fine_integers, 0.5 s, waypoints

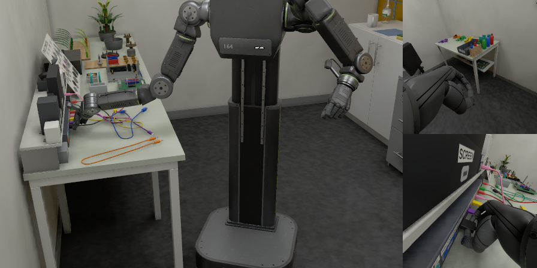R 175 -739 21, 18 -45 -87, -88 -48 7, 8, tips 14 25 91, 15 53 92, 6 38 52, -9 36 47, -18 35 43. L 419 305 261, 4 -50 -87, -100 -9 0, 0, tips 14 -36 90, 16 -46 92, 5 -37 57, -8 -35 51, -18 -34 46. Base. Camera 1820 343 827, -87 -27 -41, -28 96 -3
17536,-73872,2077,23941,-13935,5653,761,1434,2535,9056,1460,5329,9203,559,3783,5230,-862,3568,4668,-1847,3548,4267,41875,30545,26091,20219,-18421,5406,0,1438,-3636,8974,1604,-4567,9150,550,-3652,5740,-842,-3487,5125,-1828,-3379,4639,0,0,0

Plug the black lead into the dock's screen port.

17567,-73834,2121,24003,-13849,5669,0,1433,2421,9067,1463,5411,9209,559,3786,5222,-871,3585,4637,-1815,3552,4279,41957,30341,26116,20234,-18431,5379,0,1460,-3831,8873,1654,-4384,9072,550,-3652,5741,-842,-3487,5125,-1828,-3379,4639,12,-13,3
